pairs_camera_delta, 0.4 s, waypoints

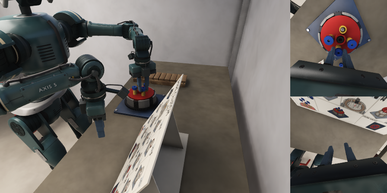R -141 104 596, 2 85 52, 22 51 -83, 35. L -9 -40 872, 3 85 52, 91 -23 34, 23. Base. Camera 531, -3 -85 -52

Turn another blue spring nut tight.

R: position x=+0 y=+0 z=+0 | L: position x=+0 y=+0 z=+0 rotation rx=-0.3 ry=-9.5 rz=-5.8 grip=+15 | base forward=+0 left=+0 turn_left=+0.0
